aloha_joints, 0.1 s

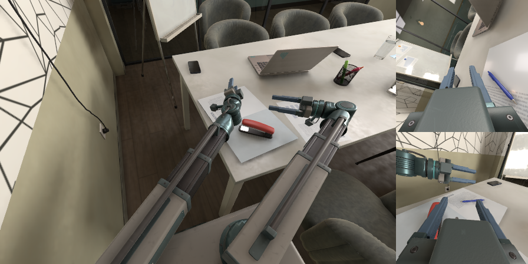R joints 63 86 82 80 -108 -93, 472 -511 884, 69 70 -17, 71 -70 0, 62. L joints -50 97 98 -68 -23 13, 635 -405 889, 86 -48 -15, -38 -42 -82, 32. Torso joints 436. Camera 33 -27 1382, 60 -21 -77, -33 -95 0
[-0.881, 0.097, 0.098, -1.184, -0.397, 0.227, 0.40, 1.102, 0.086, 0.082, 1.393, -1.890, -1.628, 0.78, 0.436]

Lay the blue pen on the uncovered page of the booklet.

[-0.882, 0.096, 0.097, -1.247, -0.386, 0.188, 0.40, 1.102, 0.086, 0.082, 1.393, -1.890, -1.628, 0.78, 0.436]
